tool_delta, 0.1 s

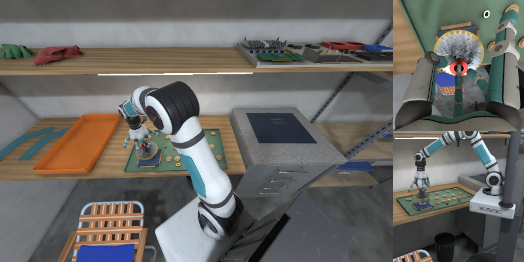R -315 617 501, 0 100 0, 50 0 -87, 37, tips 0 -27 147, 102 -33 138, 15 22 146, -15 21 147, -101 -33 138. Base. Camera 781, 0 71 71, 100 0 0

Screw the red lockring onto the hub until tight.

R501500502500500500485t500503499i504499496m498497499r503498498l500500501 B500500500
